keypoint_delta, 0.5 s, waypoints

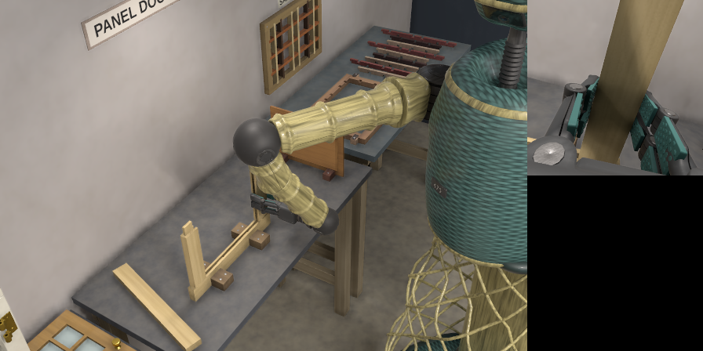R -91 1257 1529, -83 -2 56, 56 0 83, 49. Base. Camera 1397, -4 61 79, 100 7 0

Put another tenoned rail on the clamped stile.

R500509500506502508494502492 B500500500
